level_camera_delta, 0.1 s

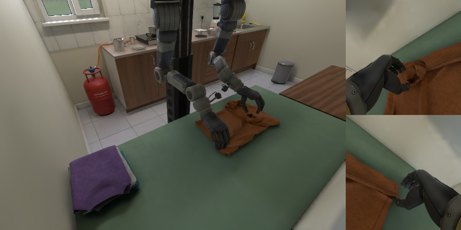R 191 510 464, 14 96 -24, 48 -28 -83, 43, tips 15 16 125, 21 74 125, 4 74 125, -13 74 122, -28 76 109. L 412 501 677, 29 93 -22, -75 36 56, 39, tips 15 -20 124, 21 -73 125, 4 -74 125, -13 -74 122, -28 -76 110. Base. Camera 1354, -1 61 79, 100 2 0

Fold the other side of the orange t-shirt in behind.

R496478503504500502499t500502499i500501500m500502500r500502500l500501500 L498478505504504503503t500502500i500498500m500499500r500498500l500499500 B500500500
